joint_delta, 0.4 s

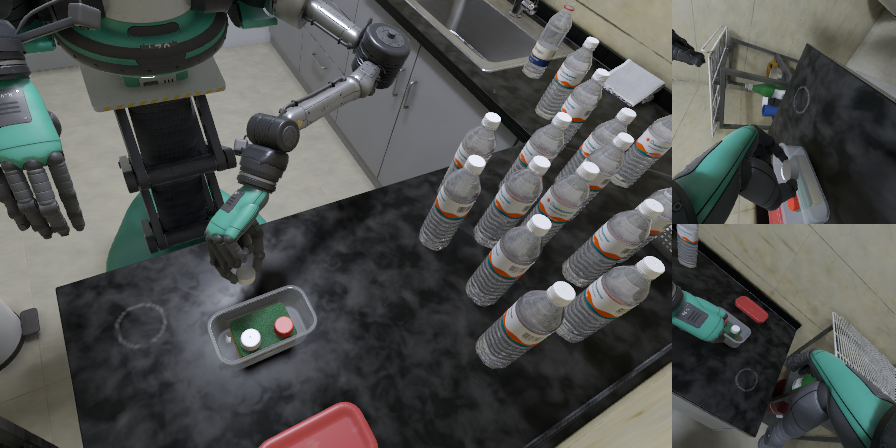R joints 88 63 -50 130 70 -98 58, 458 -194 243, 0 0 -100, 100 0 0, 96, tips 15 -12 123, 21 106 124, 4 106 125, -13 107 122, -28 104 102. L joints 86 39 -81 107 56 -48 -19, 569 0 90, 57 8 -82, -13 99 0, 14, tips 15 -26 124, 15 -67 125, 6 -44 65, -10 -41 58, -21 -39 53. Torso joints 193. Camera 910 -116 689, -48 39 -78, 46 87 15

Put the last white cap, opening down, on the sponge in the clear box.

R502499502500502498500500 L537454495335704559249486t501489497i501510497m500499497r499499499l500499499 T499
